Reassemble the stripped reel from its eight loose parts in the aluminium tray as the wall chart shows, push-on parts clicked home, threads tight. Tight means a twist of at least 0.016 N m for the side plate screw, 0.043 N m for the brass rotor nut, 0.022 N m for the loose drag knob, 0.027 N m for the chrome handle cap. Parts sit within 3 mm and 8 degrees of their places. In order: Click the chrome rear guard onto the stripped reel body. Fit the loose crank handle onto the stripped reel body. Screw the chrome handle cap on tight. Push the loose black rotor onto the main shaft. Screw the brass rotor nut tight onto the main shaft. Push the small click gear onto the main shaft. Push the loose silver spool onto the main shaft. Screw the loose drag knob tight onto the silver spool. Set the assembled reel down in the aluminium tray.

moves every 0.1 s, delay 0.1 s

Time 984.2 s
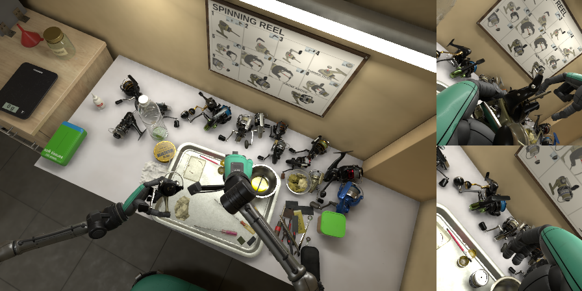C569 R516703307499600499509501600054t515512624i524582625m506582625r490540566l479539560e558660210 L464708288599506485485500401075t516499625i524406625m506412625r490457554l478458551e343680235

R509539514
R507540513 L500499500
R506540512e494516506 Lt504461496i498530499
R505540512e492516506
R506539512e491517507
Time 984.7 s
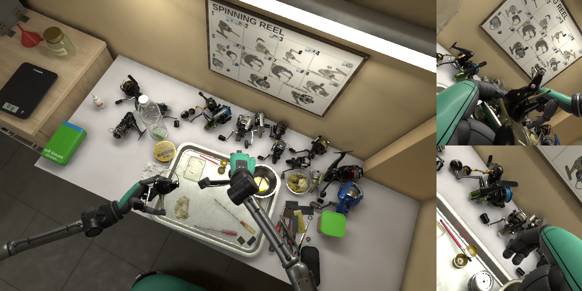C569 R520723314500600499509501600055t515512624i524582625m506582625r490540566l479539560e554669213 L464708288599505484484500401075t516499625i523406625m505412625r490457555l478458551e343680235

R506537511e490518506 Li498527500
R505525507501500500500
hold
Lt503462497i498529500
L500499499
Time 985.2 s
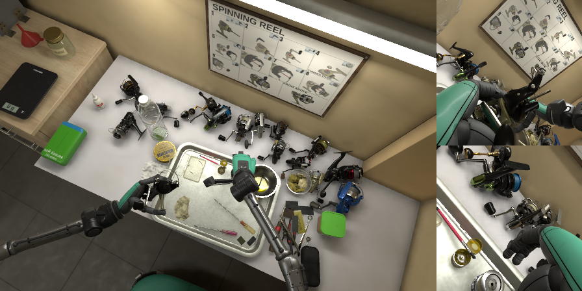C569 R522736317500600500509500600055t515512624i524582625m506582625r490540566l479539560e551674215 L464708288599505484484500401075t516499625i523405625m505412625r490457554l478458551e343680235

hold
R500502500
R500507499
R500512499 Lt502461496i498530499
R500514499
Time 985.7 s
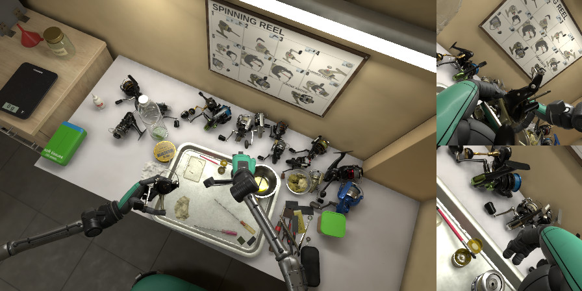C569 R522738317500600500509500600055t515512624i524582625m506582625r490540566l479539560e551675215 L464708288599505484484500401075t516499625i523405625m505412625r490457555l478458551e343680235

R500512499
R500510499 Li498528500
R500509499
R500509500
R500507500 Li498530499
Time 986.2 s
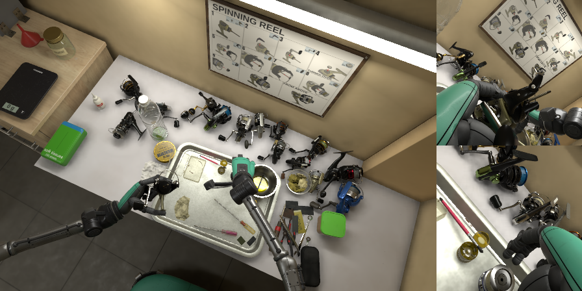C569 R522744317500600500509500600055t515512624i524582625m506582625r490540566l479539560e551678215 L464708288599505484484500401075t515499625i523405625m505412625r490457555l478458551e343680235

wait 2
Li498528500
hold
Rt500504500i500497500m500497500
Rt500506500i500495500m500495500 Li498530499
Ri500495500m500495500
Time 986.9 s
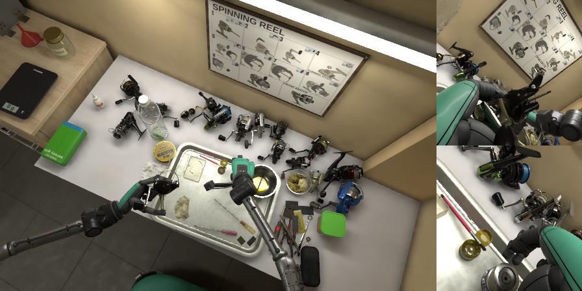C569 R522745317500600500509500600051t515514624i524580625m506581625r490540566l479539560e550678215 L464708288599505484484500401075t515499625i523405625m505412625r490457555l478458551e343680235

Rt500504500i500495500m500495500
Rt500504500i500495500m500495500 Li498528500
Ri500495500m500495500
Rt500504500i500495500m500495500
Rt500504500i500495500m500495500 Li498530499
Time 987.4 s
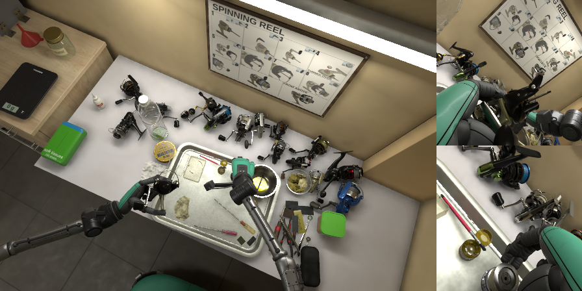C569 R522745317500600500509500600037t515520624i524572625m506573625r490540566l479539560e550678215 L464708288599505484484500401075t515499625i523405625m505412625r490457555l478458551e343680235

Rt500499500i500495500m500499500
Rt500503499i499499500m500498499
Rt500511498i499497499m500496498r500500498l500500498 Li498528500
Rt501517497i499495499m500493498r500500497
Rt501513498i499496499m500495499r500500497l501500497
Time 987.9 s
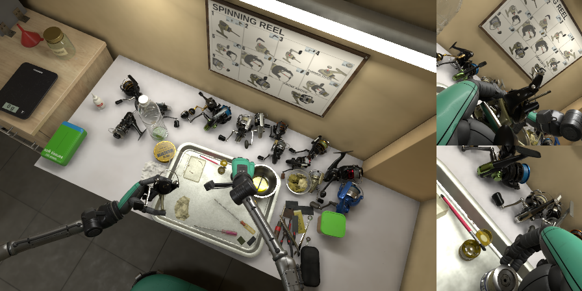C569 R522745317500600500509500600034t515521624i524570625m506571625r490540565l479539559e550678215 L464708288599505484484500401075t515499625i523406625m505412625r490457555l478458551e343680235

Ri499494499m500493498r500500497 Li498530499
Rt501512498r500500497l501501497
Rr500500497
Rt501513497r500500497l500500498 Li498528500
Rt501514497r500501497l500500498
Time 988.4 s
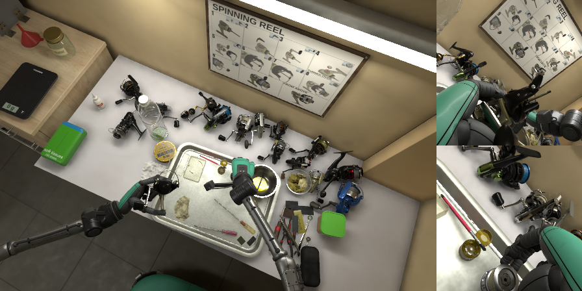C569 R522745317500600500509500600033t515522624i523570625m506571625r490540560l479540554e550678215 L464708288599505484484500401075t515499625i523406625m505412625r490457555l478458551e343680235

Rl500500498
Ri499493498m500492498r500501498l500501498 Li498530499
Rt500514497r500501498
Rt500515497l500501499
Rr500501499l500501499 Li498528500
Rt501516496r500501499
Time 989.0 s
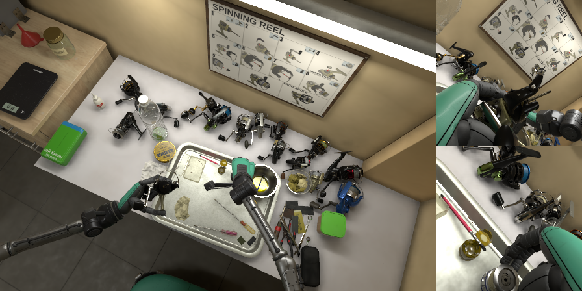C569 R522745317500600500509500600033t515522624i523570625m506571625r490542556l478541551e550678215 L464708288599505484484500401075t515499625i523405625m505412625r490457555l478458551e343680235

hold
Ri500493498m500491497r499501499 Li498530499
R500494500t501517496i499492498
R500485500
R500477500 Li498528500
R500474499e504486499
R500474499e504485499
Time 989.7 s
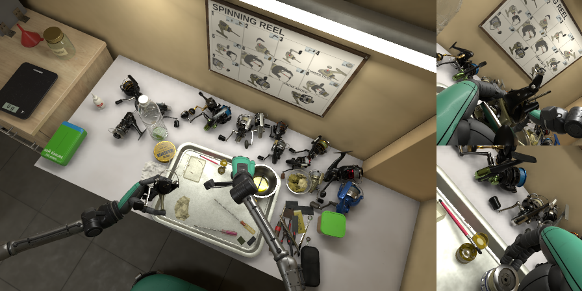C569 R522739317500600500509500600032t515522624i524570625m506570625r490543556l478542551e552675215 L464708288599505484484500401075t515499625i523406625m505412625r490457555l478458551e343680235

R500475499 Li498530499
R500480500
R500488500
Li498528500
hold
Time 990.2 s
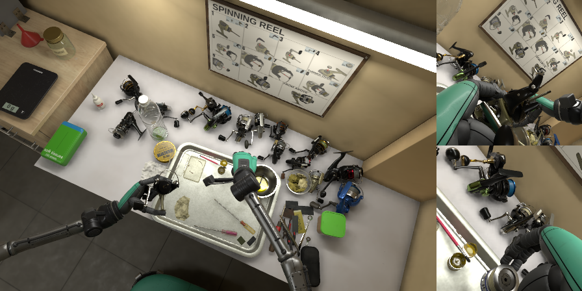C569 R522730317500600500509500600032t515522624i524570625m506570625r490543556l478542551e553671215 L464708288599505484484500401075t515499625i523406625m505412625r490457555l478458551e343680235

hold
R500480500 Li498530499
R500461499
R499450497
R497454493e504478496 L501499498i498528500
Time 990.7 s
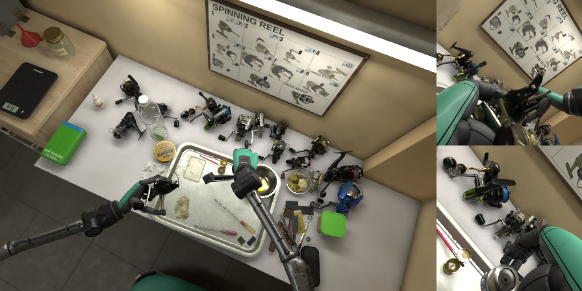C569 R522718317499600500509500600032t515522624i524570625m506570625r490543556l478542551e554667214 L464708288599505484484500401075t515499625i523406625m505412625r490457555l478458551e343680235

R495457488500500504500 L510501496
R493460482501500508500 L520503493
R490465477501500510500 L526504490i498530499
R489466474501501510500 L526504489
R488467473501501511500 L525504489e515510514
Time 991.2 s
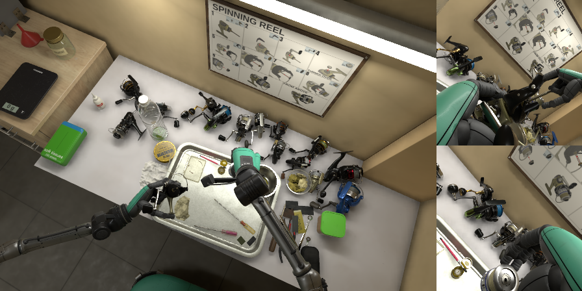C569 R518699308488599502510499600032t515522624i524570625m506570625r490543556l478542551e560660207 L473710285599505484484500401075t515499625i523406625m505412625r490457555l478458551e348685239

R487467472501500511500 L525504490i498528500
R487467472502500511500e515492480 L526504490
R487468473501500511500e513492481 L526505490
R487472474501500511500 L526504490i498530499
R486478476501500510500 L523504491
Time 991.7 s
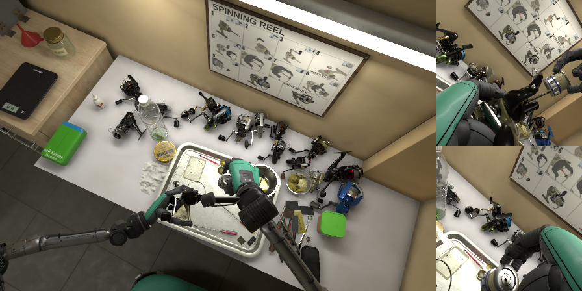C569 R511682295470595506510497599032t515522624i524570625m506570625r490543556l478542551e567657198 L486712280599505484484500401075t515499625i523405625m505412625r490457555l478458551e356691246

R485490478501500507500 L515503494
R483500481 Li498528500
R481509483
R482513486
R488510491 Li498530499
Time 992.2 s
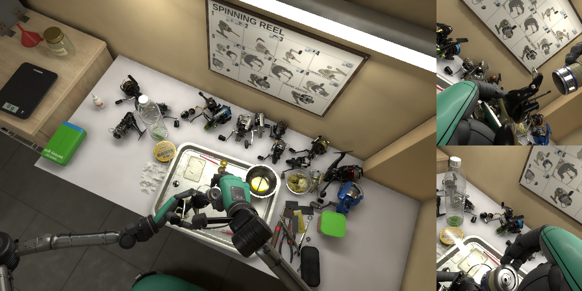C569 R502683286465593507511496599032t515522624i524570625m506570625r490543556l478542551e570658194 L490713278599505484484500401075t515499625i523405625m505412625r490457555l478458551e359692248

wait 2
Li498528500
hold
R499500499
R497501499501501499500 Li498530499
R496502499
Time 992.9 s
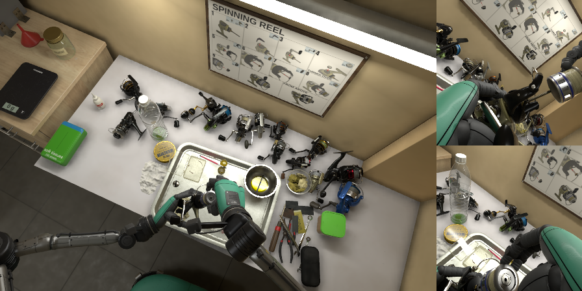C569 R501684285465593507511497599032t515522624i524570625m506570625r490543556l478542551e570658194 L490713278599505484484500401075t515499625i523405625m505412625r490457555l478458551e359692248

R496503499
R497504500501500500500 Li498528500
R498505500
R499503500
Li498530499
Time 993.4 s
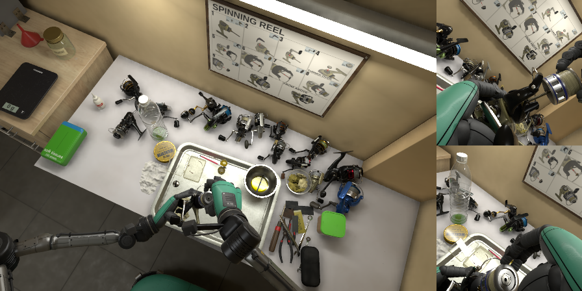C569 R499686285465593509512495599032t515522624i524570625m506570625r490543556l478542551e570659195 L490713278599505484484500401075t515499625i523405625m505412625r490457555l478458551e359692248

hold
hold
R499502499 Li498528500
R498503500
R498504500
R498503500 Li498530499
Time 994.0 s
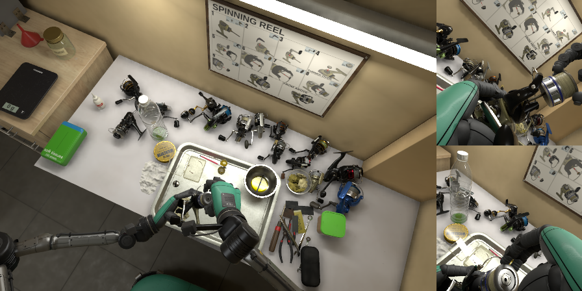C569 R499687285465593509512495599032t515522624i524570625m506570625r490543556l478542551e570659195 L490713278599505484484500401075t515499625i523405625m505412625r490457555l478458551e359692248

Re500498500
R499501499
Li498528500
hold
Ri500493499
R499501500 Li498530499
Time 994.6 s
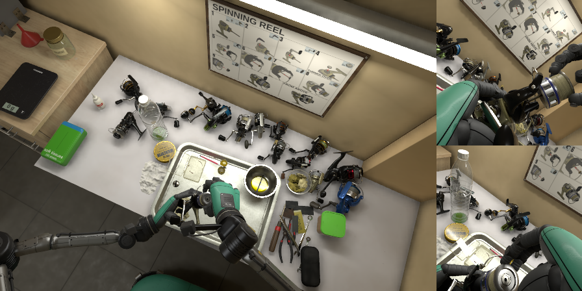C569 R498688285465593509512495599032t515522624i524570625m506570625r490543556l478542551e570659195 L490713278599505484484500401075t515499625i523405625m505412625r490457555l478458551e359692248

R499503500
R498505500
R497506500 Li498528500
R497506500
R497506500
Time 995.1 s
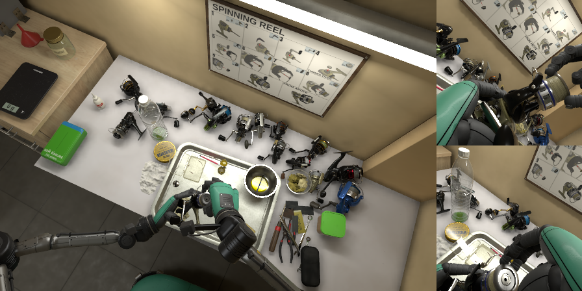C569 R497690285465593509512495599032t515522624i525569625m506571625r490543556l478542551e569660196 L490713278599505484484500401075t515499625i523406625m505412625r490457555l478458551e359692248

R498505500 Li498530499
hold
hold
Li498528500
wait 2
R499501500 Li498530499
R498503500
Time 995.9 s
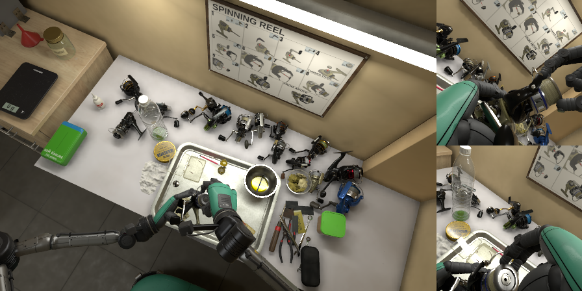C569 R497692285465593509512495599032t515522624i525569625m506571625r490543556l478542551e569661196 L490713278599505484484500401075t515499625i523405625m505412625r490457555l478458551e359692248

R497504500
R498504499 Li498528500
R498503499
R499503500
R499502500 Li498530499
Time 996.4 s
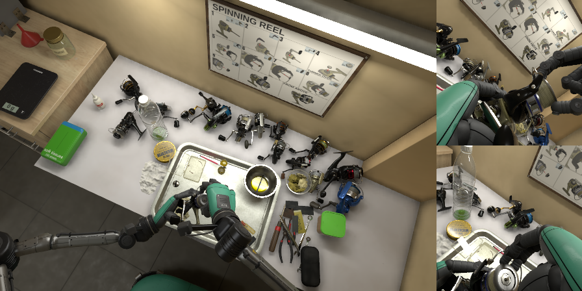C569 R496694285465593509512495599032t515522624i525569625m506571625r490543556l478542551e569661196 L490713278599505484484500401075t515499625i523406625m505412625r490457555l478458551e359692248

R499502500
hold
Li498528500
hold
hold
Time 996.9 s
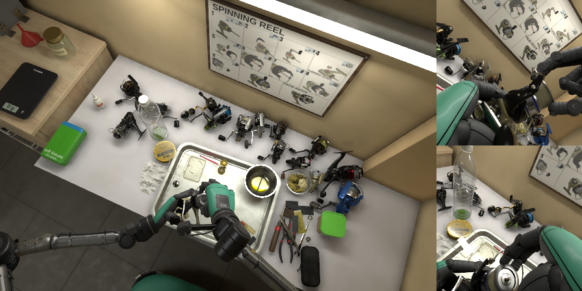C569 R495695286465593509512495599032t515522624i525569625m506571625r490543556l478542551e569662197 L490713278599505484484500401075t515499625i523405625m505412625r490457555l478458551e359693248

Li498530499m500509500
R499501499
hold
Rt502517496 Li498528500
hold
R499501500
Li498530499
Rt501509498i499496499m500495498
R500500499t500501500i500500501m500499500
Rt500499500i500501500m500501500 Lt504462497i498528500
R500499499t500499500i500502500m500502500
R500499499t500498500i500502499m500502500
R501498499t500497500i500503500m500503500 Li498530499
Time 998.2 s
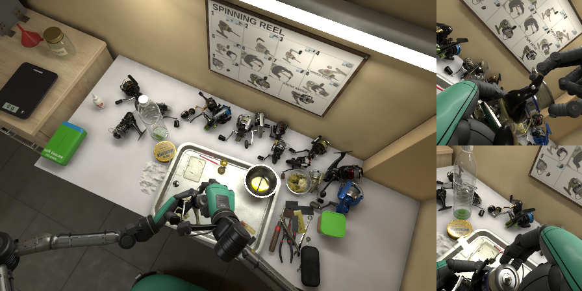C569 R495695285465593509512495599036t515521624i525571626m506573625r490543556l478542551e569662197 L490713278599505484484500401075t514499625i523406625m506412625r490457555l478458551e359693248

R502496499t500497500i500503500m500503500
R502493499i500503500r500500501
R503492499r500497503l500499504 Li498529500
R503491499i499501500r500498506l500499503
R506486499r500499504l501498506
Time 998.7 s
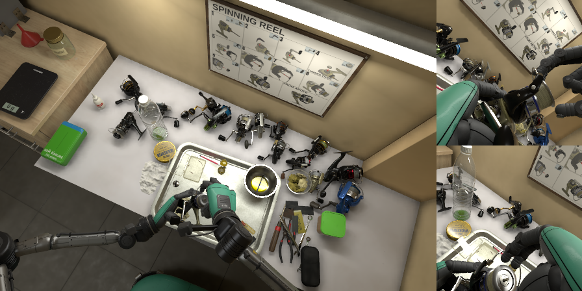C569 R497693285465593509512495599043t515518624i525575625m506576625r490541558l478541553e569661196 L490713278599505484484500401075t515499625i523406625m506412625r490457555l478458551e359692248

R509477499r500500503l501499504e501488495 Lt505461497i498531499
R510476498r500500502l500500503
R505485498r500500502l500500502
R502496499r500500502 L500500499i498529500
Rr500500502
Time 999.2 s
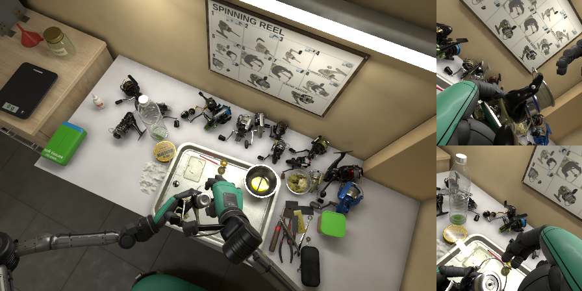C569 R500684284465593509512495599043t515518624i524576625m506576625r490540563l478540558e570657194 L490713278599505484484500401075t515499625i523406625m506412625r490457554l478458551e359692248

Rr500500502l501500501
R499500501500499499500t500503500i500497500m500497500r500500502 L497499500i498531499
R497503505501495498500t500505500i500495500m500495500 L484497505
R495507511501489497500i500495500m500495500 L469496511
R493510515501486496500t500504500i500495500m500495500 L459495516t504461496i498529499
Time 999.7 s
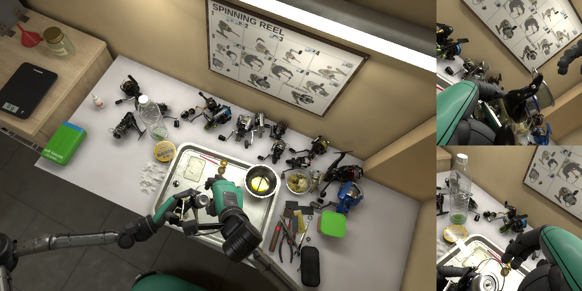C569 R499685286467594508507494600036t515521624i524572625m506573625r490540566l479539559e569658196 L486713280599505484484500401075t515499625i523406625m506412625r490457554l478458551e355690245

R493510515501486495500t500504500i500496500m500495500 L458496516
R493509515502486495500t500504500i500497500 L459495515
R494509514502486496500t500501500i500499500m500499500 L459495515i498527500
R494509515502486496500t500506499i500496499m500496499r500500499l500500499 L459495515
R492510515502486496500t500501500i500499500m500499500r501500500l500499500 L459494515
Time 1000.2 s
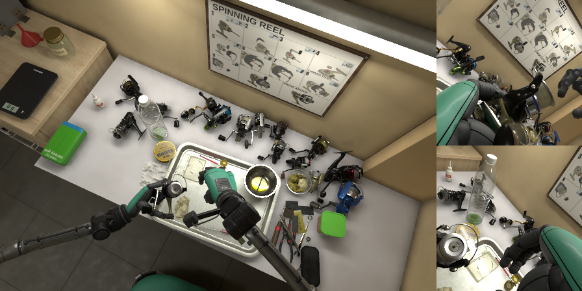C569 R496691293473596502481493598027t515525624i524567625m506567625r490540566l479539559e564661203 L465711287599506485485500401075t515499625i523406625m506412625r490457554l478458551e344681235

R486517513502484495500t500507499i500496500m500496499r500500499l500500499 L460494514i498529500
R480526511502483495500t500499500i500502500m500502500r500500501l500500501 L459495515
R476530511503483494500e482511519 L460496514
R475530511503483494500i500502500e480511519 L462495514
R475530511502483494500e477512519 L475496509
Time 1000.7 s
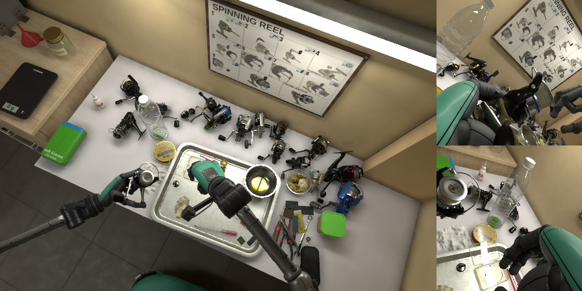C569 R488702300482598499454493588024t515528624i524567625m506567625r490540566l478539560e555667212 L445709295599506485485500401075t515499625i523405625m506412625r490457555l478458551e338672227

R475530511502482495500e475515519
R476531511502482495500e473515518
R476531511503483495500
R475530511503483495500
R475530510503483494500
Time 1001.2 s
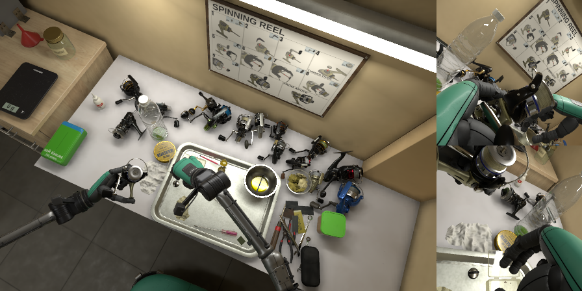C569 R476718306491600498429495570025t515527624i524566625m506567625r490540566l478539560e541674222 L441708297599505484484500401075t515499625i523405625m506412625r490457555l478458551e338671227

R478530509502482494500
R481531508502483495500
R486533506502489497500
R491535504
R497536502
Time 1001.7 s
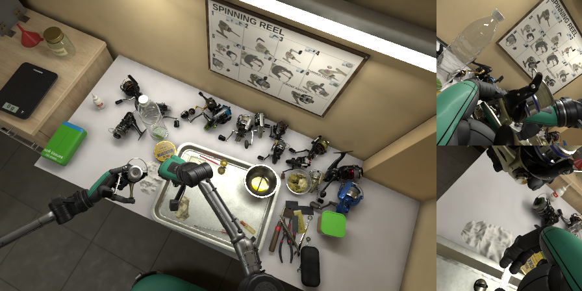C569 R467734310500600499413500550025t515527624i524566625m506567625r490540566l478539560e525682226 L440708297599505484484500401075t515499625i523405625m506412625r490457555l478458551e338671227

R499535501e492513499
R500523500e496507499
Re499503500
hold
hold
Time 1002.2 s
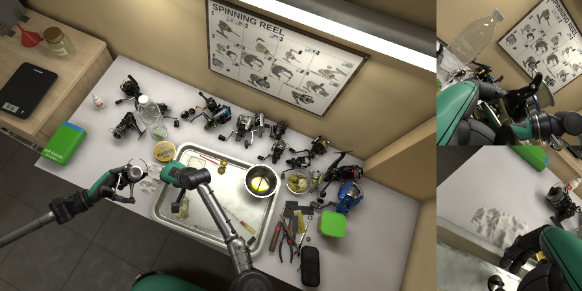C569 R466746310500600499413500550025t515527624i524566625m506567625r490540566l478539560e523686226 L440708297599505484484500401075t515499625i523405625m506412625r490457555l478458551e338671227

hold
R501502500500495500500
R501506501500490500500
R501508501500488499500
R501508501500489499500
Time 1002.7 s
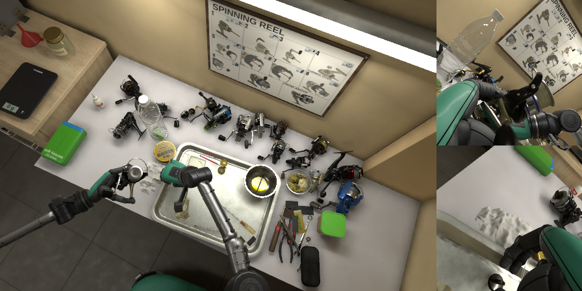C569 R466748310500600499409500541025t515527624i524566625m506567625r490540566l478539560e518687227 L440708297599505484484500401075t515499625i523405625m506412625r490457555l478458551e338671227

R500507501500492500500
R500507500
R500507500
R501509499
R501509499
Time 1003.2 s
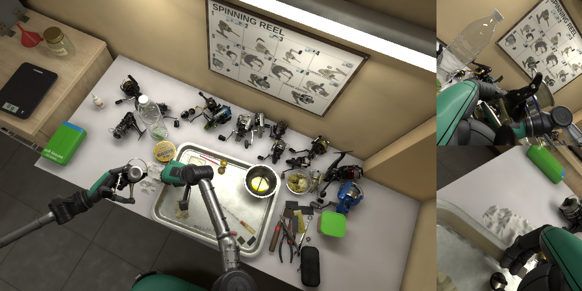C569 R466750311499600500406499534023t515527624i524566625m506565624r490540566l478539560e513687227 L441708296599505484484500401075t515499625i523405625m506412625r490457555l478458551e338671227

Rm501503502 Lt502462496i499530499
hold
Rm501504503
Rm500504503
R501507498
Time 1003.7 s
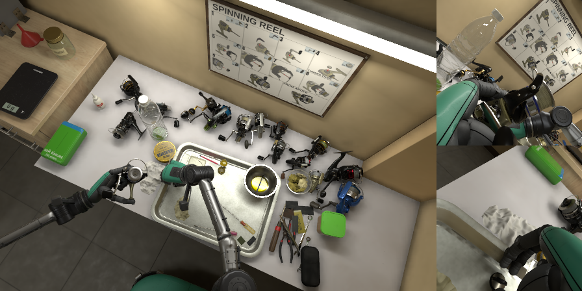C569 R466750311498600501406498534023t515527624i524566625m507565625r490540566l478539560e513687227 L441708296599505484484500401075t514499625i524406625m506412625r490457555l478458551e338671227

R502505498
R502502498m500505502
R501499498 Lt505461497m499509500
R501499499
R501501499
